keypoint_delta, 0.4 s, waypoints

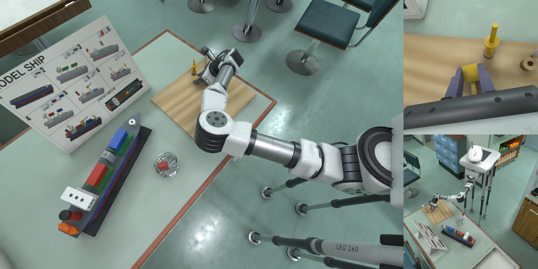R 4 728 615, -57 78 25, 41 0 91, 27. Base. Camera 1625, 3 91 42, 100 -3 0

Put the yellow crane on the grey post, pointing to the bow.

R423445427507500444468501430 B500500500
